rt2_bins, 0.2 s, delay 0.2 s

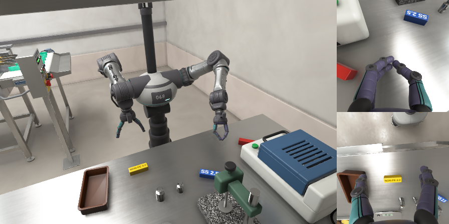R 383 -229 121, 0 0 -100, 0 100 0, 83, tips 0 -50 96, 8 49 97, -8 49 97. L 488 113 47, 64 -30 -71, -42 -91 0, 0, tips 0 5 96, 8 -4 97, -8 -5 97. Camera 1044 -317 593, -80 30 -52, 38 92 -6

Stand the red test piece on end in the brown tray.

0 128 128 128 128 128 128 0 128 128 128 128 128 128 128 128 128 129 141 136 128 131 184 157 128 134 128 128 123 128 128 123 128
